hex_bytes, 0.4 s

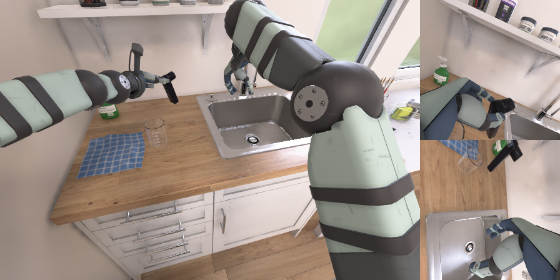R 96 247 521, 43 90 0, -62 29 73, 58, tips 12 3 104, 20 74 106, 6 74 105, -8 34 55. L -146 222 545, 71 33 63, 69 -10 -72, 14, tips 13 -20 104, 12 -55 105, 6 -38 52, -8 -36 47. Camera 477, 0 65 76, 100 0 0

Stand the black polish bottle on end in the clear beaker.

80080080080080080045780080080080080080080080080080080080068B6826778685028D8FFE800800800800800800800800800800800800
